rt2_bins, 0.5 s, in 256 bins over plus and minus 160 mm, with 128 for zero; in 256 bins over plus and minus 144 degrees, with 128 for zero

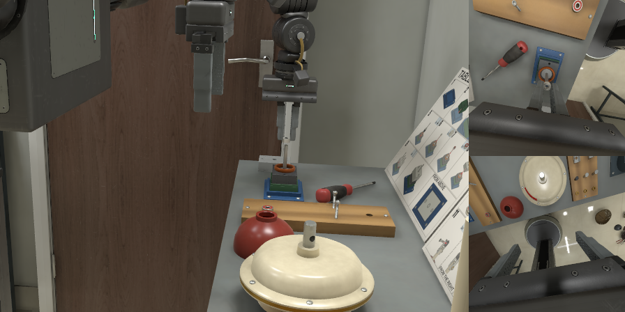R 363 -134 294, 0 0 -100, 0 -100 0, 110. L 464 313 131, 0 0 -100, -100 -4 0, 15. Base. Camera 475 -918 444, -9 95 -29, 99 11 4

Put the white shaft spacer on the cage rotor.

0 128 128 128 128 128 128 0 128 128 123 128 128 128 255 128 128 128
